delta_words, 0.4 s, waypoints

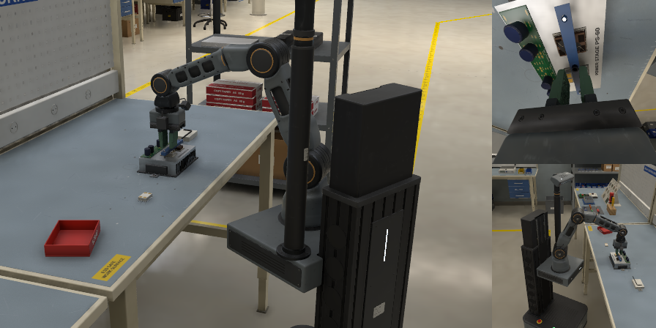R -229 619 1810, 1 100 1, 95 -1 -30, 20. Base. Camera 700, 0 35 94, 100 -1 0

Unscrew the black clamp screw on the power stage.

R right 4 down 1 away 31 tipaway 0 B500500500
